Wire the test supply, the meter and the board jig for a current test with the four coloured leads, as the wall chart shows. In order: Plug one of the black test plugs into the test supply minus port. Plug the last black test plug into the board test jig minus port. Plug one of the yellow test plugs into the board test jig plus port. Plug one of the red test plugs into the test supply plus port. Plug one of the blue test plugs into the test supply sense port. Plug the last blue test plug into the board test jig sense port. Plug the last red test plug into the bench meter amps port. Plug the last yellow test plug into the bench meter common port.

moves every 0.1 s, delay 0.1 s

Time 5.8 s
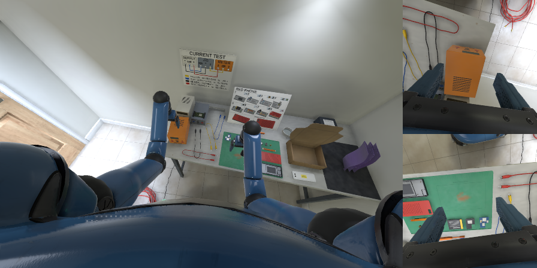C558 R555685335500600500401500512094e553651259 L449677376500600500401500513094e447641299

hold
B503502505
B508506516
B513509525
B512508524
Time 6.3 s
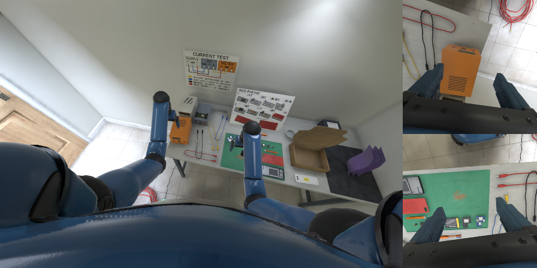C558 R555685336500600500401500512094e552651259 L449677377500600500401500513094e447641300

B507505513
L500500500
B501500502
B501500504
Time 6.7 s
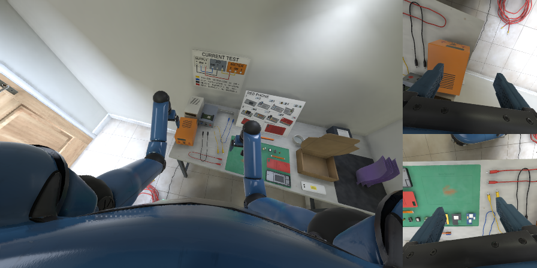C558 R556685335500600499401501512094e554651257 L450678375500600499401501513094e448640297

B502501505
B503502506
B504503507
B505504509
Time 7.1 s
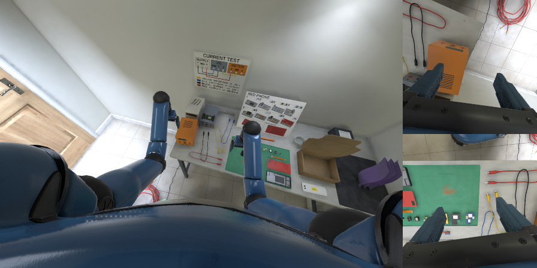C558 R555685335500600500401500512094e553651260 L449677376500600500401500513094e447641299

B506504511
B506504511
B506504512
B507505513
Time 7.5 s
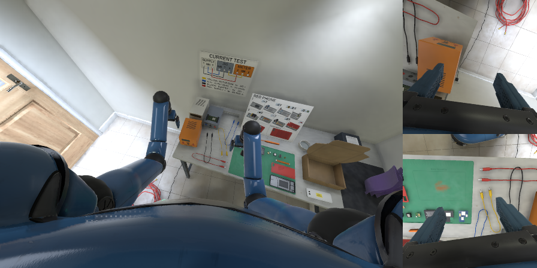C558 R555685335500600500401500512094e553651259 L449678376500600500401500513094e447641299

B507505515
B508505515
B508505516
B509506516
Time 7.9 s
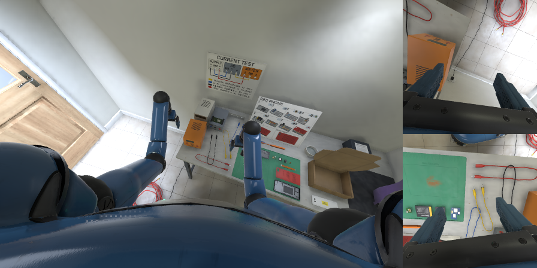C558 R555685335500600500401500512094e553651259 L449678376500600500401500513094e447641299

B508506517
B508506517
B509506517
B509506517
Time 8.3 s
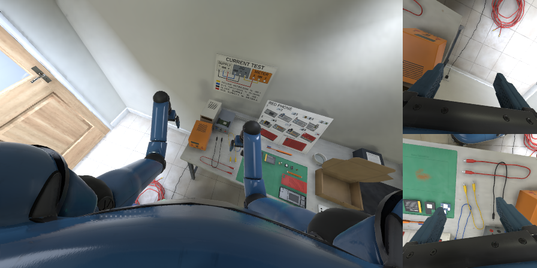C558 R555685335500600500401500512094e553651259 L449677376500600500401500513094e447641299

B509506517
B508506517
B509506516
R500499499 B508506516
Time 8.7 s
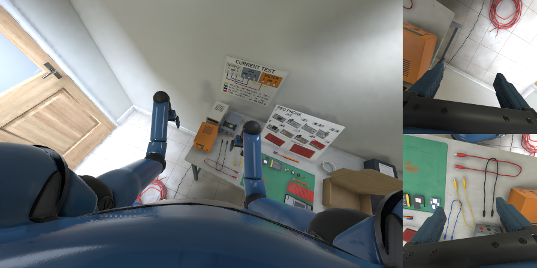C558 R555685335500600500401500512094e553651259 L449678376500600500401500513094e447641299

B508505515
B507505514
B507505513
B506504513
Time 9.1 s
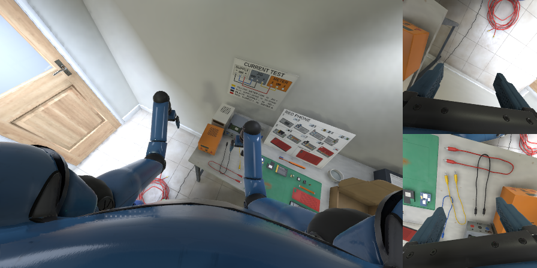C558 R555685335500600500401500512094e553651259 L449678376500600500401500513094e447641299

B506504512
B505504510
B505503509
B504502508
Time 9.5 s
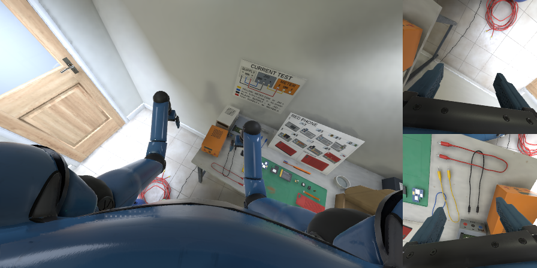C558 R555685335500600500401500512094e553651259 L449678376500600500401500513094e447641299

B503502506
B502502505
B502501504
hold
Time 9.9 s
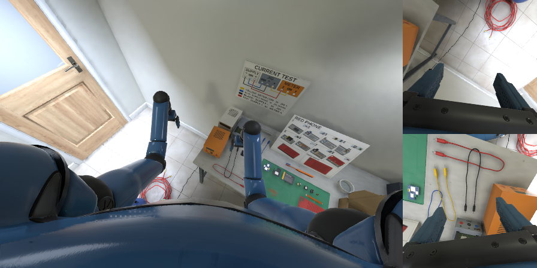C558 R555685335500600500401500512094e553651259 L449678376500600500401500513094e447641299

hold
hold
hold
hold
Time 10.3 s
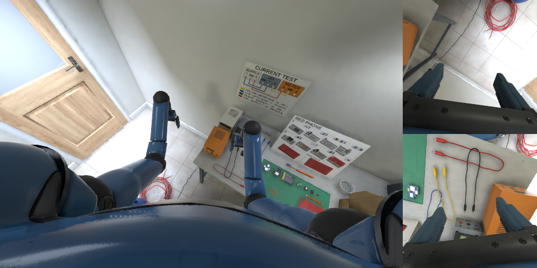C558 R555685335500600500401500512094e553651259 L449678376500600500401500513094e447641299

hold
hold
hold
hold
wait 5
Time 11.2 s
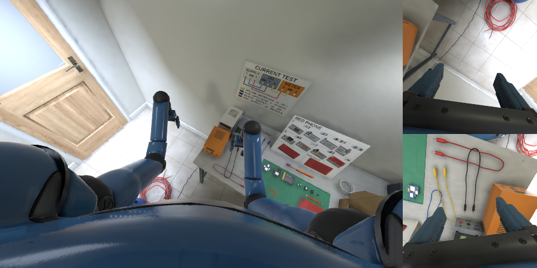C558 R555685335500600500401500512094e553651259 L449678376500600500401500513094e447641299

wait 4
B501497503
B504487515
B510473533
B515461548
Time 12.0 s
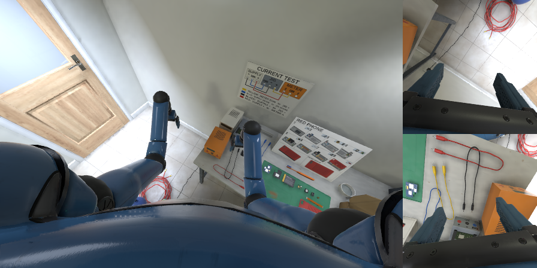C558 R556685336501600500401501512094e556651260 L450678376501600500401501513094e449641300

B517456554
B516458551
B512467541
B507481524
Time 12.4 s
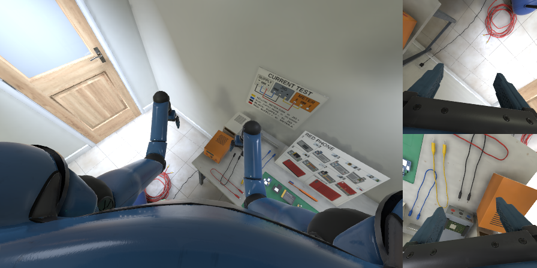C558 R554686335499600500401499512094e550651259 L448677376499600500401499513094e443641299

hold
hold
hold
hold
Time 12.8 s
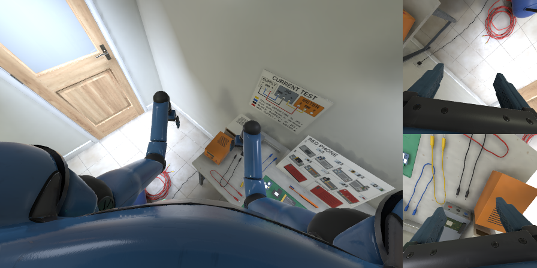C558 R556685335500600500401500512094e555651260 L450678376500600500401500513094e449641299

hold
hold
hold
hold
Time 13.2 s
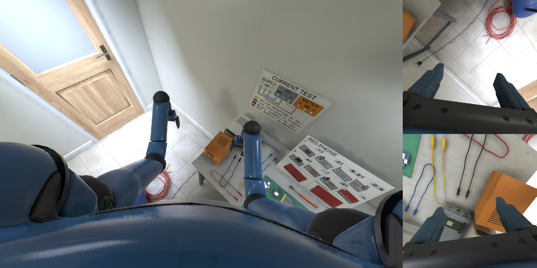C558 R555685335500600500401500512094e551651259 L449677376500600500401500513094e445641299

hold
hold
R500502499 L500502499
R502509500e500509500 L502508500e500509500
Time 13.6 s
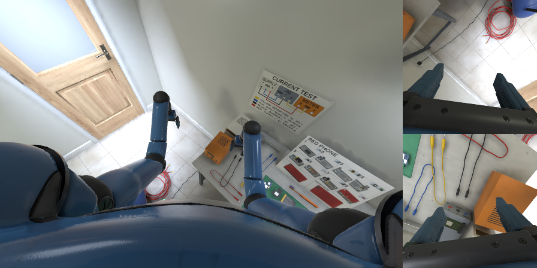C558 R556685335500600500401500512094e554651259 L450678376500600500401500513094e448641299

R502517500e500518500 L502517500e500518500
R501522501e500522500 L501522501e500522500
R499522501e500521500 L499522501e500521500
R499519500e500520500 L499519500e500520500
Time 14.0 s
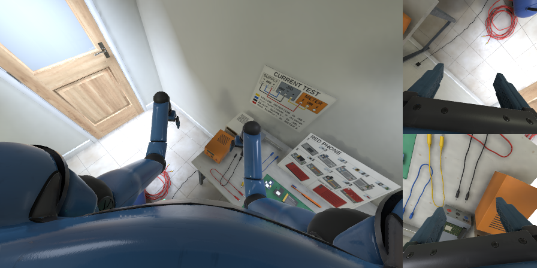C558 R555686335500600500401500512094e552650259 L449678376500600500401500513094e446640299

R499512499e500516501 L499512499e500515500
hold
hold
hold
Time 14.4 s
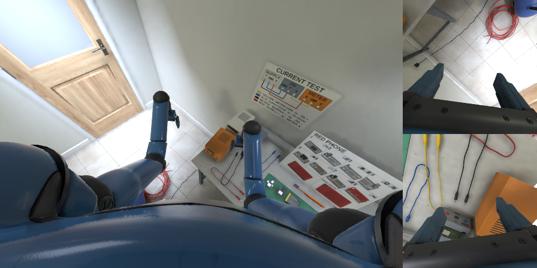C558 R555685335500600500401500512094e553651259 L449677376500600500401500513094e447641299

hold
hold
R499507501503505501460 L509506502501503498500
R500514501507511502460 L520512503502507497500
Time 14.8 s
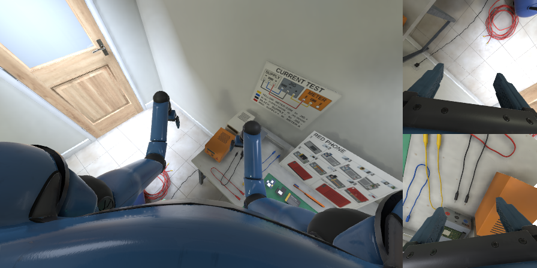C558 R555686336500600500401500513094e553651259 L450678376500600500401500513094e447641299

R501516501509514502460 L532518504503510495500
R501516501509514502500 L541522506504513493500
R500517501509514503500 L545525507504514493500
R500518501509514503460 L545526507504515493500
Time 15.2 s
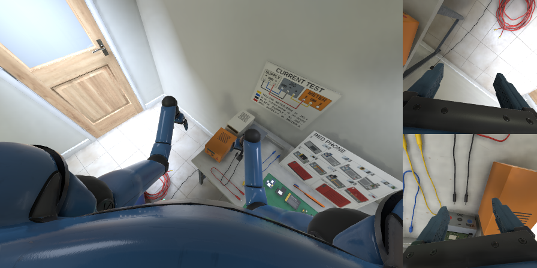C558 R555693336498599513406494533073e553652252 L465687379509600504405508530094e450641298

R500517501509514502462 L545526507505515492500
R499517502509514502500 L545525507505515491500
R499517503509514503500 L546525507505515492500
R498517503508513503500 L545525506504514492500
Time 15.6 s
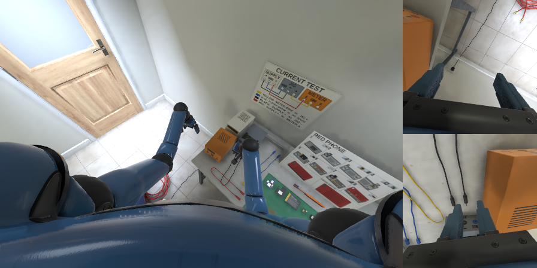C558 R555702337499596528417483553028e552653241 L487700382523597506417516554094e456639300

R497519504505508501500 L541528503504513493500
R495521506 L536529501504510494500
R494520507 L524526498502506496500
R493516506 L513520495
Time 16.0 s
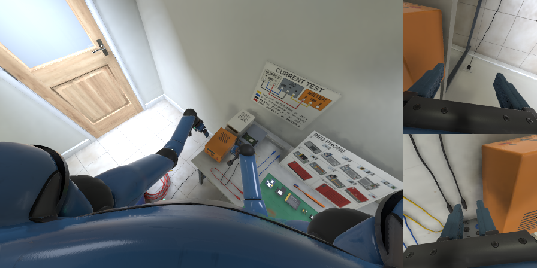C558 R553711340500595532421480558028e552653241 L502712382532595506428520566094e461636304

R495509503 L505511497501500500500
L501503498
hold
hold
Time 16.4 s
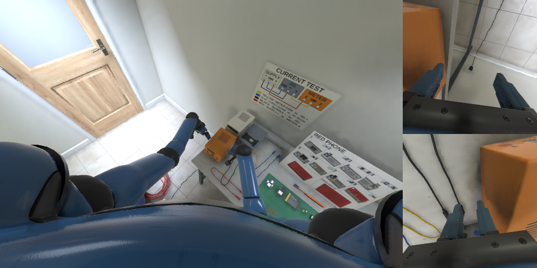C558 R552713340500595532421480558028e552653241 L504715381532595506428520567094e462636304

hold
hold
R501500500 L500500501
R501499500 L501500501
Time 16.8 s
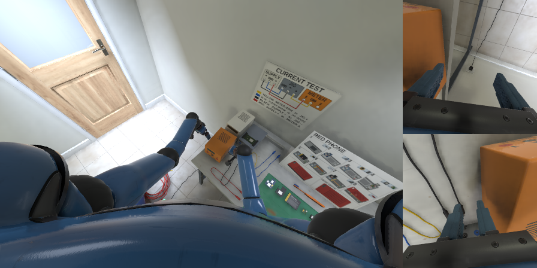C558 R552713340500595532421480558028e552653241 L504715381532595506428520566094e462636304

hold
hold
R500500500
hold
R498503502 L501503498
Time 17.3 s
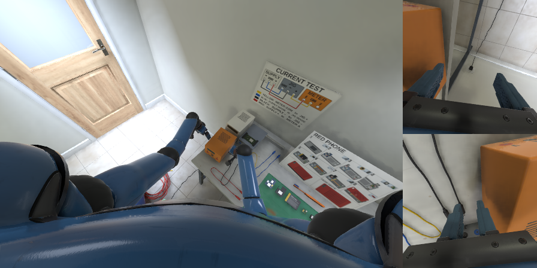C558 R552713341500595532421480558028e552653242 L504715381532595506428520567094e462635305

R495509504 L505509495
R493512506 L508512494
R492511505 L508510494
R493507505 L506507495
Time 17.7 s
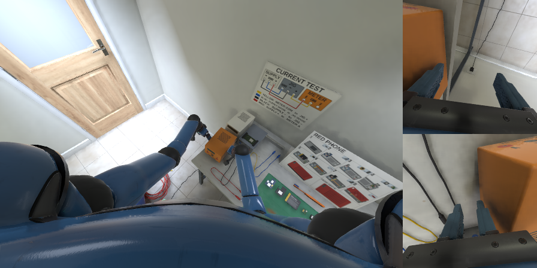C558 R549718343500595532421480558028e552653244 L507719379532595506428520567094e463635304

R495502505 L505503495
R496500503 L504500496
hold
R498499502501500501500
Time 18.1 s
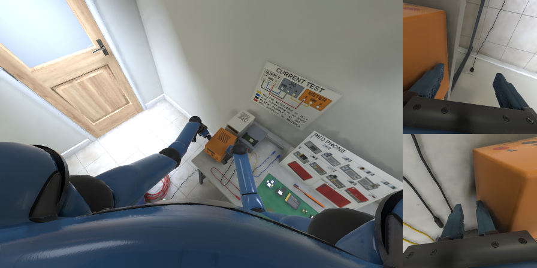C558 R548718344501595532421481559026e552653246 L508720378531595507428519566093e464636304

hold
hold
R492499498501502501500 L501500497499503499500
R486499494501505501500 L497500496499506499500
R477500488500506501500 L492500494499507499500
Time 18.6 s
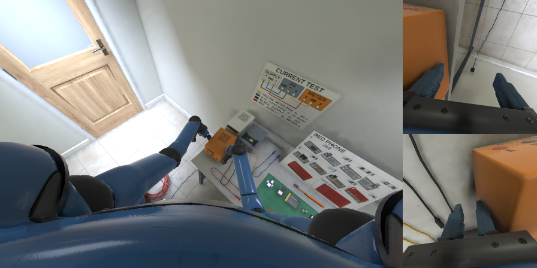C558 R547718343502595533423481561026e551653245 L507720378532595506429519568093e463635304

R471499484500506502500 L487500490499508499500
R469499481500504502500 L483500484499507500500
R470498481500502502500 L481501480
R471498481 L480501477
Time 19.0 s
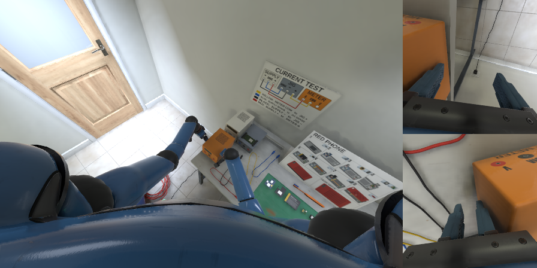C558 R538718336506595532429482568026e551653240 L501720375532595504435519574093e460637301

R474498482 L481501476499502499500
R476499482 L481502476
R476500481 L481502476
R476499481 L481502475
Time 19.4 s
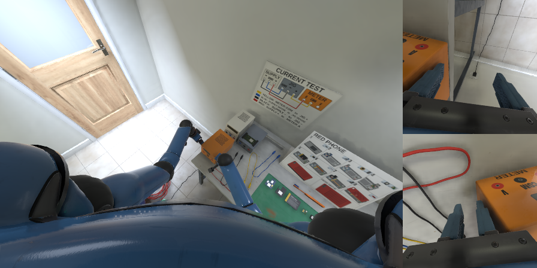C558 R530718329506595532429482568027e553653236 L494719368533594504435519574093e455644291

R476499482 L481502475
R478499483 L482503475
R479499484 L483503477
R483499488 L487503481
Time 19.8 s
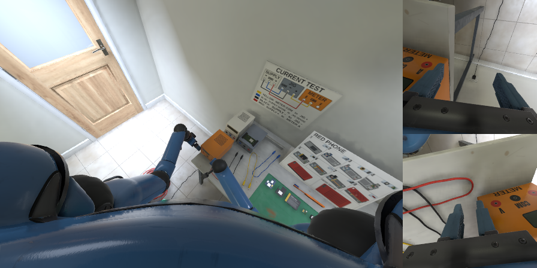C558 R523718321506595532429481568026e555653232 L486719361533594504435520574093e451648282

R487499491 L491502485
L495499494
R499500498
hold
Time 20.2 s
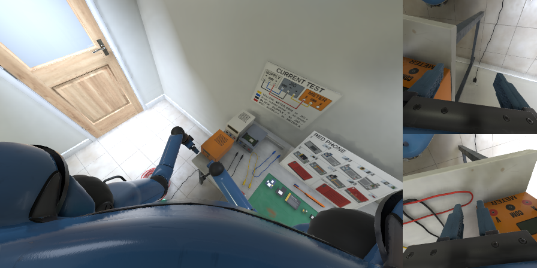C558 R519718319504595532429480567028e557653232 L484720357533594502436520574094e450650278

hold
L500500500
hold
R499499499
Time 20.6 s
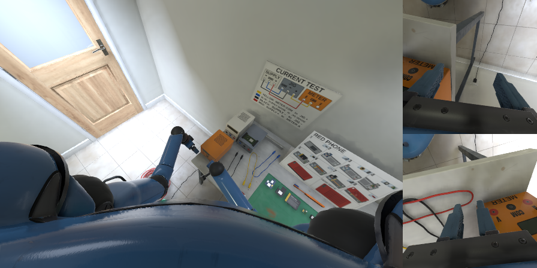C558 R519718319504595532429480567028e556653231 L483720356533594502437520575094e450650278

L499500499
hold
R500500500
hold
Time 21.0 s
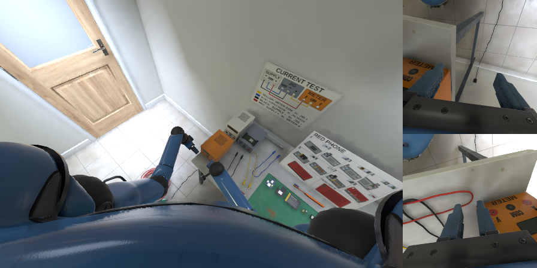C558 R519718319504595532429480567028e557653232 L483720356533594502437520575094e450650278

hold
R501489500500500500540 L499498491501500501500
R502477501500500500540 L499497482502499502500
R503465501501500500540 L499496475502499502500
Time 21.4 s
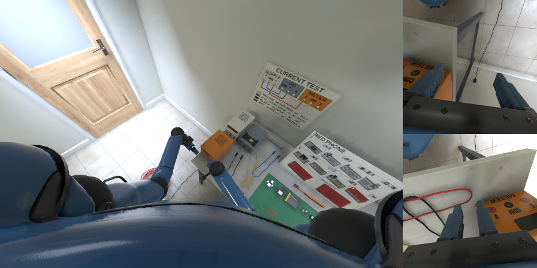C558 R519715319504595532429480567028e557653231 L483720354532595503436519575094e450650276

R504457502500500500540 L499496473502499502500
R508458512497500500540 L498496472503499503500
R511466524495500501540 L498497473503499503500
R513480536492500501531 L498497474502499502500
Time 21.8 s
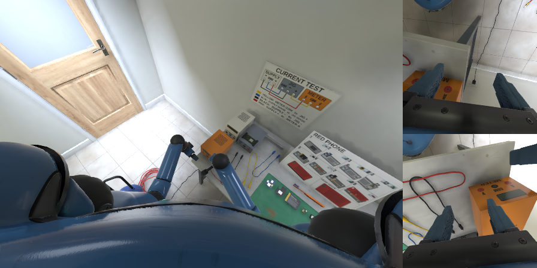C558 R522696325503596529429481568068e554653236 L482718341527596509434512574094e447653259

R514493543490500502500 L499497474502499502500
R515498546490501502500 L498497474502499502500
R516498546490501502500 L499497474502499502500
R516498545490500502500 L499496473502499502500
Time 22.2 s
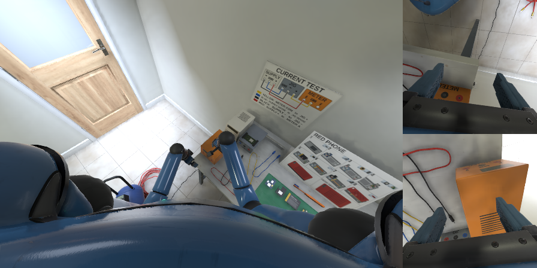C558 R528694341500599516430489570094e549652252 L482716330525596512433508573094e444653249

R516498544490500502500 L499496472502499502500
R516497545491500502500 L498496473503499503500
R517498545491500502500 L498497474503499503500
R521502542493500502500 L499497477502499502500
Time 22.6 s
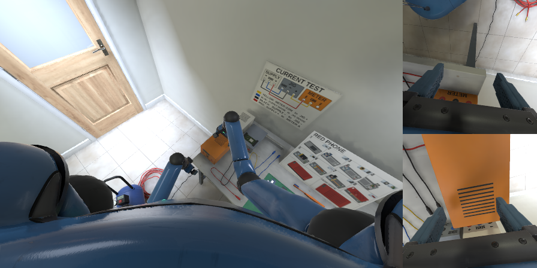C558 R537693364496600499430498571094e547641285 L480714317520597517431502572094e437651234

R525505537497500501500 L499497481501499501500
R523506527499500500500 L500499489
R517505517 L500500496
R509503508
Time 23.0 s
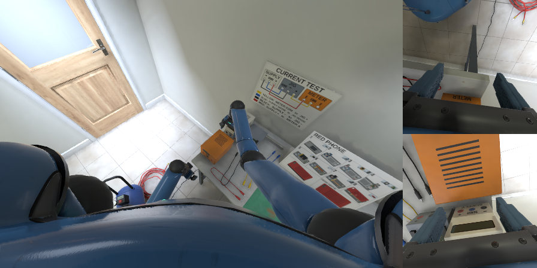C558 R545695375495600494430500571094e550632298 L480714312519597518430500572094e434650230

hold
hold
hold
hold
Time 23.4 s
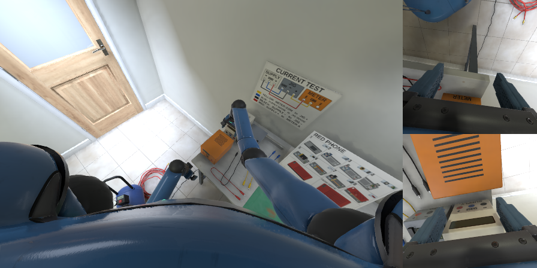C558 R547696377495600495430500571094e551630300 L480714312519597518430500572094e434650230

hold
L501500500
hold
hold
hold
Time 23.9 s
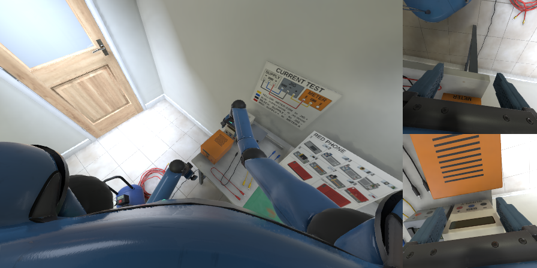C558 R547696377495600495430500571094e551630300 L480714312519597518430500572094e434650230

R500507500
R500516500
R499524499
R499528499
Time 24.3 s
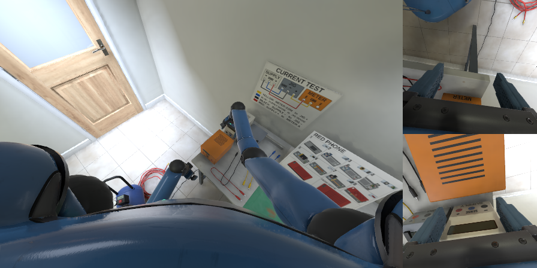C558 R547701377495600495430500571094e551630300 L480714312519597518430500572094e434650230

R498523498
R496515497
R494508494
R492502491
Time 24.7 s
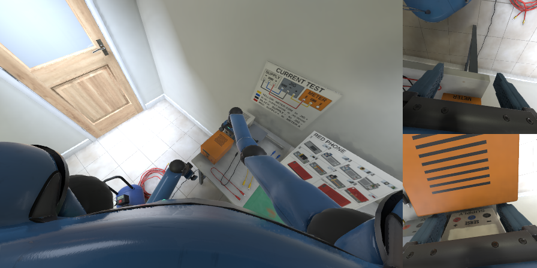C558 R545710375495600495430500571094e550629301 L480714312519597518430500572094e434650230

R490499489
R485501484
R481501479
R478500477499500501500
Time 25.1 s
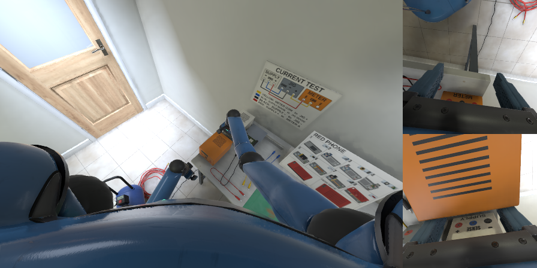C558 R541710371496600497430500571094e548633296 L480714311519597518430500572094e433650229

R475502474
R474501474
R474501473
R475501474
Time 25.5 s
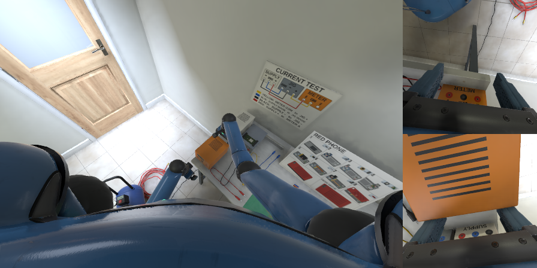C558 R534710365497600498430499572094e546638288 L480714311519597518430500572094e433650229

R476501473
R476503473
R477502476
R480501478
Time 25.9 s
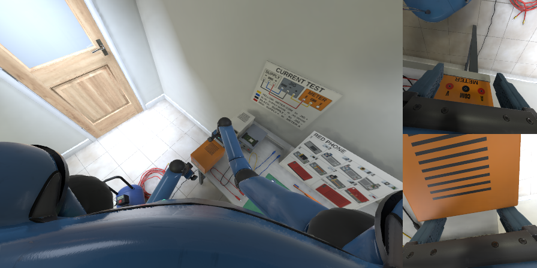C558 R526710357497600498431499572094e543643280 L480714311519597518430500572094e433650229

R485500484
R492500491
hold
hold
